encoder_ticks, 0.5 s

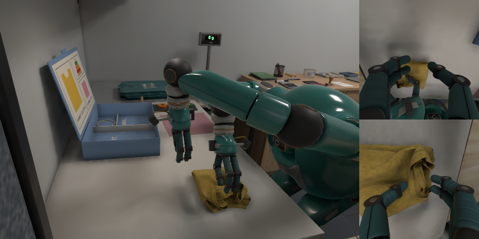R joints 135 29 -73 86 97 -70 -2, 491 190 803, 5 42 -91, 0 91 42, 45, tips 0 -32 145, 12 31 146, -12 30 146. L joints 143 51 -80 64 -72 106 -42, 614 121 886, -7 0 -100, 0 -100 0, 33, tips 0 25 145, 12 -25 147, -12 -25 147. Torso joints 224. Base. Camera 777 671 1243, -25 -88 -40, -97 26 4
3579,2382,1215,3030,3151,1251,2022,45,0,-32,145,12,31,146,-12,30,146,3671,2624,1135,2781,1231,3252,1564,33,0,25,145,12,-25,147,-12,-25,147,224,0,0,2048

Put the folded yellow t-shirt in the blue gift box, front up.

3585,2345,1216,2988,3148,1249,2017,45,0,-31,145,12,30,146,-12,30,146,3670,2624,1135,2781,1231,3252,1564,33,0,26,145,12,-26,147,-12,-26,147,224,0,0,2048
